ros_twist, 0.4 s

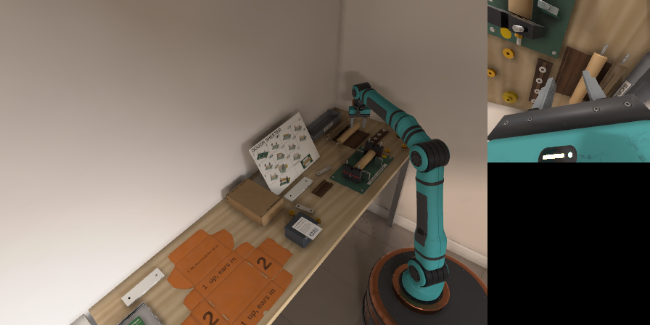R 520 -585 145, 0 1 -100, 97 25 0, 53. Base. Camera 349 1047 1269, 39 -66 -64, -90 -41 -13

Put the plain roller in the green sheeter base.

twist: {linear: {x: 0.119, y: -0.095, z: -0.120}, angular: {x: 0.00, y: 0.00, z: -1.06}}
gripper: {position: 0.053}
cmd_vel: {linear: {x: 0.000, y: 0.000}, angular: {z: 0.000}}
